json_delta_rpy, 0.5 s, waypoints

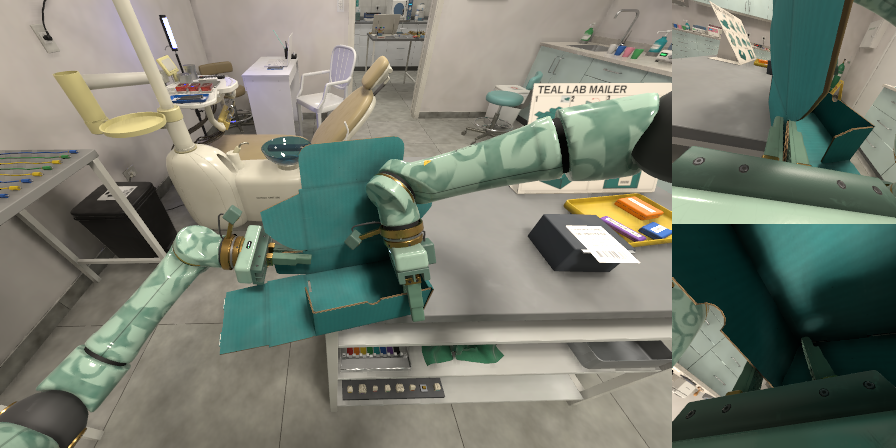R 409 -137 889, -46 -22 -86, 89 -6 -46, 49. L 498 61 912, 3 -99 -12, -100 -2 -2, 5. Base. Head 0 43. Camera 181 1 1294, 73 0 -68, 0 -100 0

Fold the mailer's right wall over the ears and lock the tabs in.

{"right": {"position": {"x": 2.2, "y": 0.7, "z": -0.9}, "rotation": {"roll": -0.2, "pitch": 0.9, "yaw": -0.2}, "grip": 0.58}, "left": {"position": {"x": 2.9, "y": -0.3, "z": -2.5}, "rotation": {"roll": 0.0, "pitch": 0.2, "yaw": -0.2}, "grip": 0.00}, "base": {"forward": 0.1, "left": 0.0, "turn_left": 0.0}}
